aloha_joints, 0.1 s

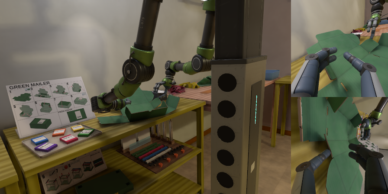R joints 22 8 84 16 -97 -104, 501 -233 104, 8 84 -54, 6 54 84, 46, tips 0 -32 145, 12 31 147, -12 30 146. L joints 5 12 54 75 -96 -36, 554 33 115, 54 -84 -4, -82 -51 -26, 16, tips 0 19 146, 12 -14 147, -12 -14 147. Torso joints 754. Base. Camera -368 765 373, 69 -69 -21, -72 -70 -7
[0.088, 0.204, 0.949, 1.304, -1.669, -0.634, 0.13, 0.000, 0.019, 0.146, 0.012, -0.014, 0.147, -0.012, -0.014, 0.147, 0.377, 0.145, 1.464, 0.286, -1.693, -1.822, 0.36, 0.000, -0.032, 0.145, 0.012, 0.031, 0.147, -0.012, 0.030, 0.146, 0.754, 0.000, 0.000, 0.000]

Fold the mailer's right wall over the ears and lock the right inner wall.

[0.097, 0.170, 1.050, 1.313, -1.695, -0.577, 0.11, 0.000, 0.016, 0.146, 0.012, -0.015, 0.147, -0.012, -0.015, 0.147, 0.377, 0.146, 1.460, 0.286, -1.691, -1.822, 0.36, 0.000, -0.032, 0.145, 0.012, 0.031, 0.147, -0.012, 0.031, 0.146, 0.754, 0.000, 0.000, 0.000]
